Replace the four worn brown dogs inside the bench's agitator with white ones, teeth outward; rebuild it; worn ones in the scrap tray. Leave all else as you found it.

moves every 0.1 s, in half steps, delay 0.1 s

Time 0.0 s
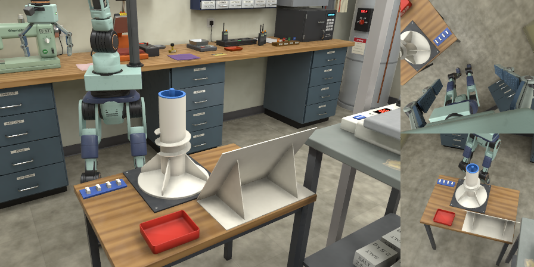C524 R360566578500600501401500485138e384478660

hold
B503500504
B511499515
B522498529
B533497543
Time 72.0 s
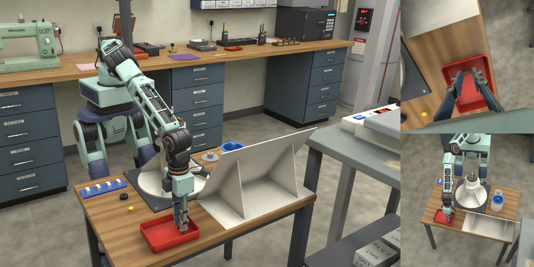C524 R486677475503600495547495412027e435563537

R500502500500500500513
R500500500
R500498500
hold
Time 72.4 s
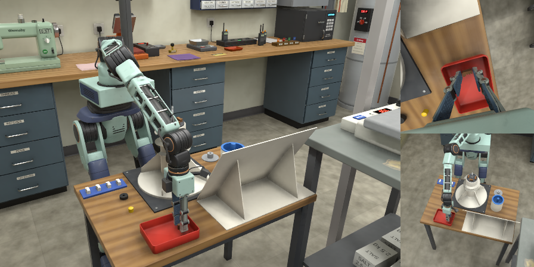C524 R486677475503600496547495412038e435563537

hold
hold
hold
hold
R500486500
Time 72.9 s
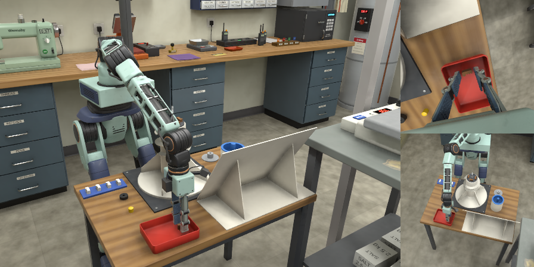C524 R486677475503600495547495412040e435562537

R500470500
R497460503
R493460509
R475468528
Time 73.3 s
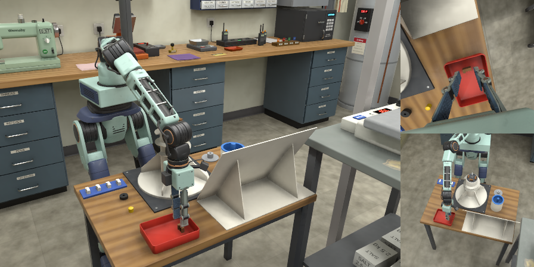C524 R486670476503600495547494412040e434558537

R453478549
R436484567503500501500
R428486577e444422512
R425490582503498501500e446428516
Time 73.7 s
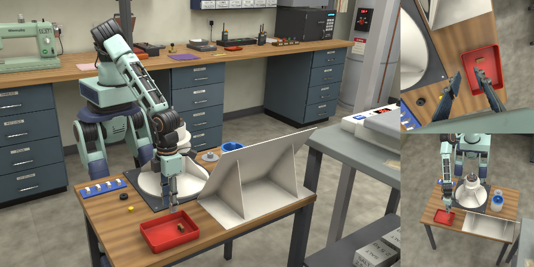C524 R475665487502600495547495412040e426542538

R425494582504498500500
R426496584505498502500
R424498585
R427500581
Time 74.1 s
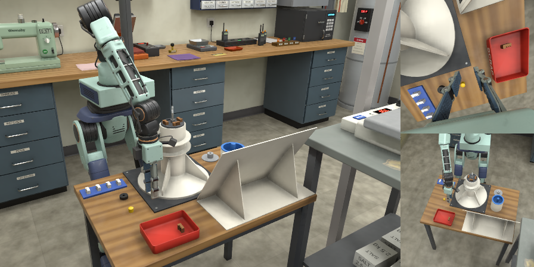C524 R459664505502600496549496413040e416526542

R425502582505498502500
R427502581
R425504582
R426506584503500501500
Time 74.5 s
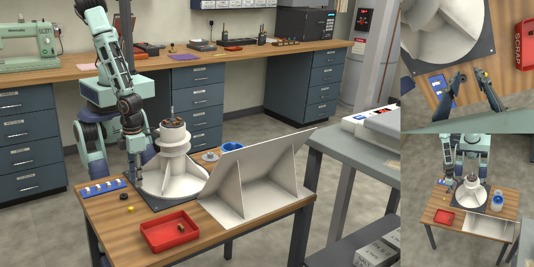C524 R442664523501600498550497413040e412516548

R427508581503498503500
R430514578
R441518567
R459524547503500501500
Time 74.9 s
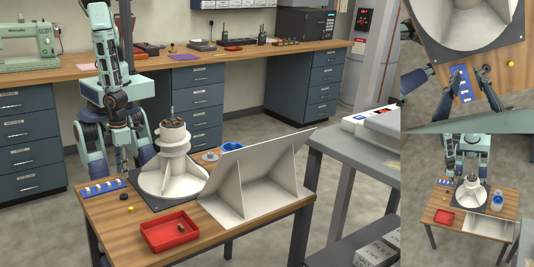C524 R427667540501600499550498414040e415510553

R476526527
R489528511
R497526503
R500516500
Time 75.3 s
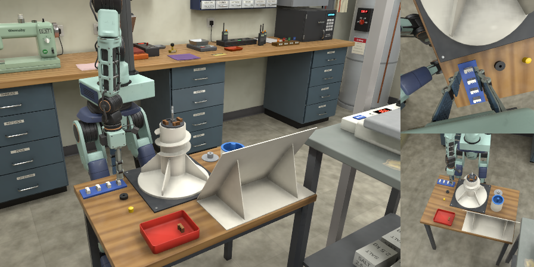C524 R422672545501600500551499414040e425514552

hold
hold
R500506496
R501514491
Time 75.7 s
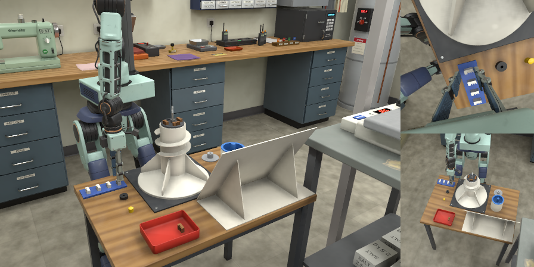C524 R422674545500600500550500414040e427516551

R500518494
R499518498
hold
hold
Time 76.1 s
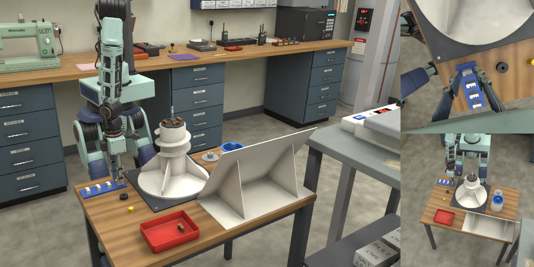C524 R422677544500600500551500414040e429519549

hold
R502500499500500500475
R504502498
hold
hold
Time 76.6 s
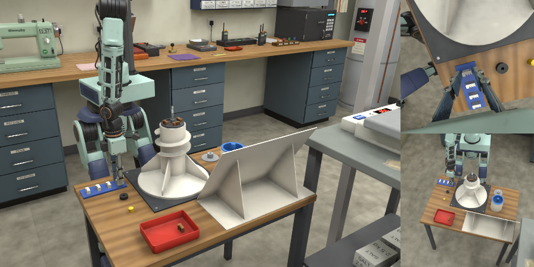C524 R422677544500600500551500414031e429520548

hold
hold
hold
R500484500
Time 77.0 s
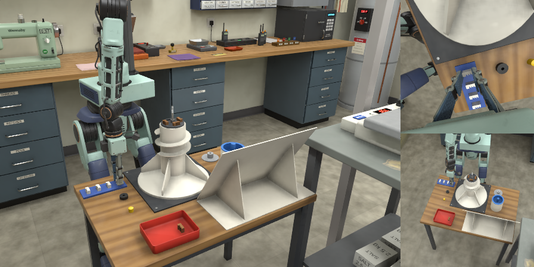C524 R422678544500600500551500414027e429520548

R500468500500502500500
R503448501500514500500
R503434503502526499500
R506426504502534499500
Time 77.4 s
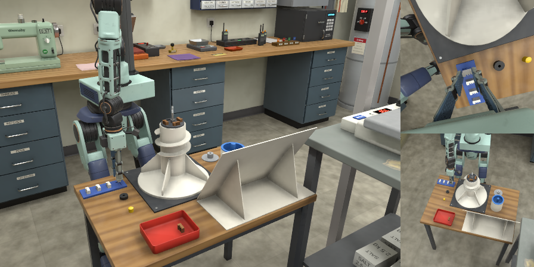C524 R422671544500600499547499412027e424513552

R509426505500538500500
R515426505500538500500
R517428506502538499500
R520430507502538499500
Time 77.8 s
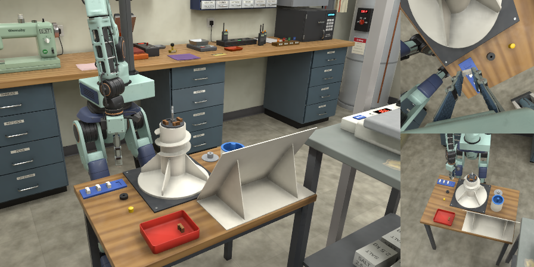C524 R424654544500600499522499402027e410499563

R525432509502538499500
R532434509501538497500
R534436510501538497500
R539436510502538499500
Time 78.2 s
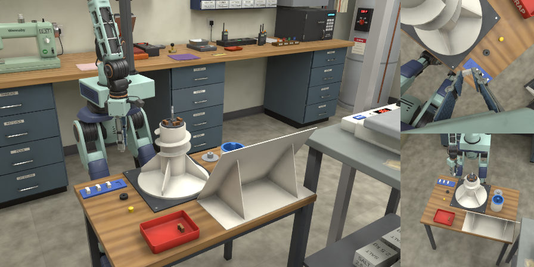C524 R430639546500600500493499400027e406489576

R542438513500538500500
R546444513500536500500
R549446515502538499500
R551450514502538499500
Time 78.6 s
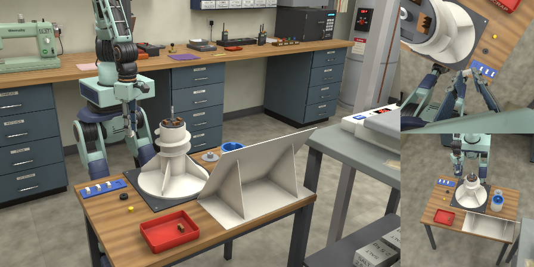C524 R439625549500600499465499406027e409483590

R556452516501536497500
R559456517499536498500
R559462517500538500500
R564466519502538499500
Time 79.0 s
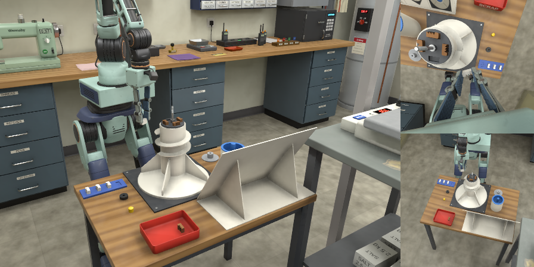C524 R450614553500600500440499420027e413480599

R567470520501536497500
R568478520499536498500
R564488519500534500500
R549504515502522499500
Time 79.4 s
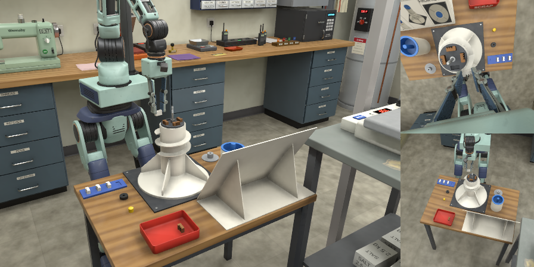C524 R465608558500600499420499440027e416479602

R532516509501510497500
R514522503
R503524501
R500516500
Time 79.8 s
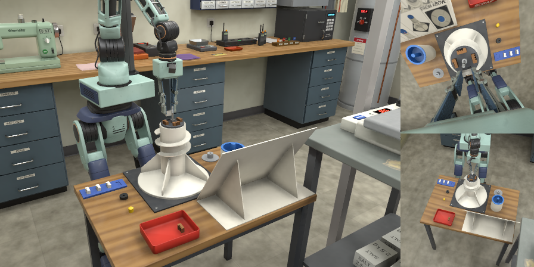C524 R472610560500600500414500449027e419481598

hold
hold
hold
R500504500
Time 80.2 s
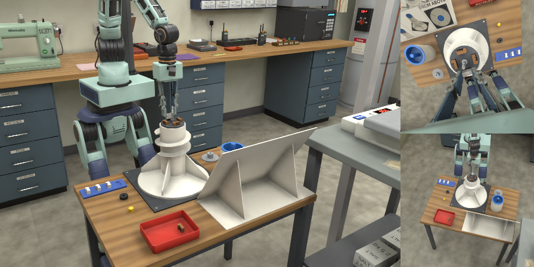C524 R472612560500600500414500449027e420481596

R500510500
R500512500
R499510498
R500510500
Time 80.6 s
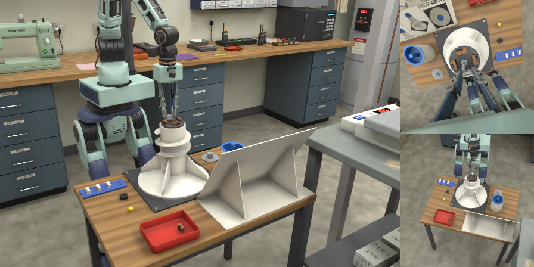C524 R472614560500600500414500449027e420482595

R500510500
R500506500
R500502500
hold
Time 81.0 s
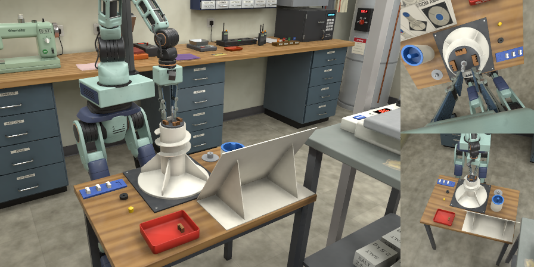C524 R472616560500600500414500449027e421482594

hold
R500500500500500500513
hold
hold
hold
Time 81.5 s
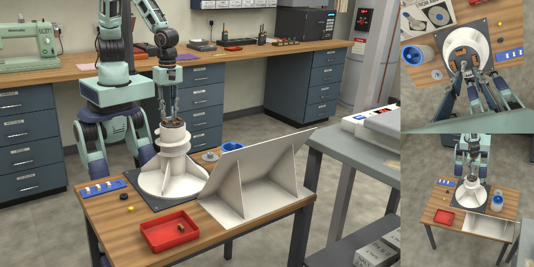C524 R472616560500600500414500449037e421482594

hold
hold
R500486500
R501472497
R508468488e489496505
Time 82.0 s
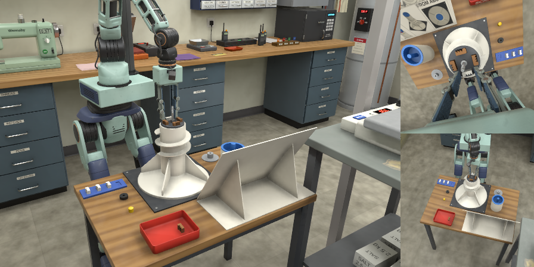C524 R472615560500600500414500449040e421482595

R515474472
R527486450
R536500440
R528516452
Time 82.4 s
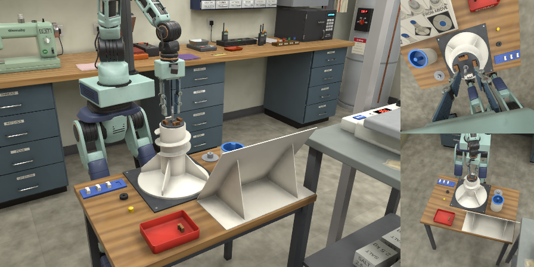C524 R476609554500600500414500449040e420482592

R515526472
R507528491
R502524499
R498514501
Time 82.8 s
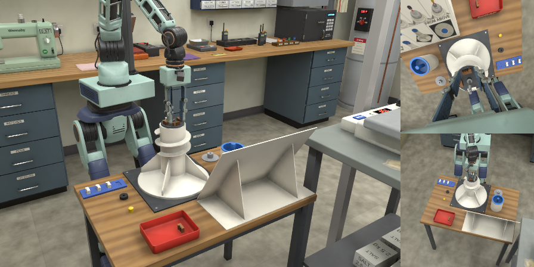C524 R480614547500600500414500449040e424487584

hold
R501500502
hold
hold
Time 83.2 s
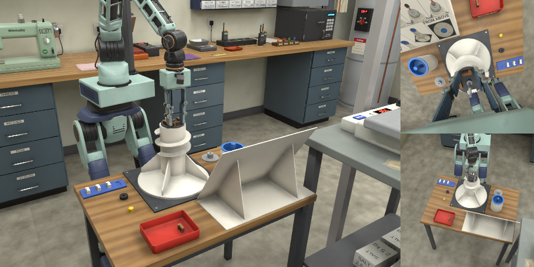C524 R480616547500600500414500449040e424487583

hold
R500500500500500500475
hold
hold
hold
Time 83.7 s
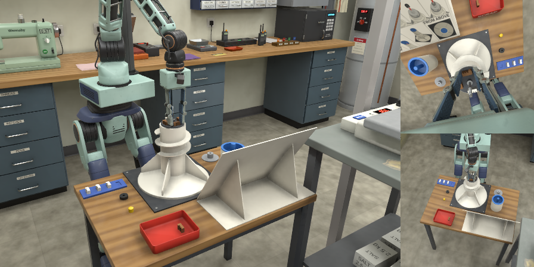C524 R480616547500600500414500449029e424487583

hold
hold
hold
hold
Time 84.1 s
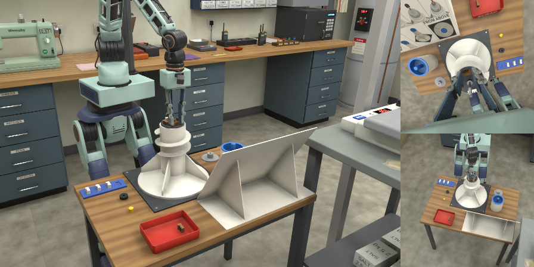C524 R480616547500600500414500449027e424487583

R499486498
R499472498
R500464496500502500500
R499470487500504500500
